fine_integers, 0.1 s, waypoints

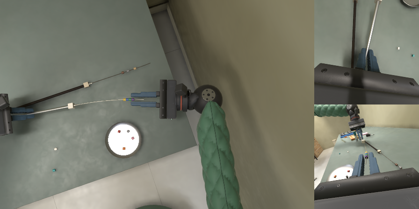R 751 245 851, -24 97 -7, 97 24 0, 14. L 632 546 824, 20 -45 -87, -91 -41 0, 7. Camera 688 167 1677, 8 1 -100, 25 -97 1
75126,24471,85067,-10727,-13710,-10032,1380,63174,54596,82389,23532,-15121,6140,700

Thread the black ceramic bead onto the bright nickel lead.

74909,23683,86849,-10634,-14674,-9680,1380,63178,54601,82434,23616,-15026,6144,0
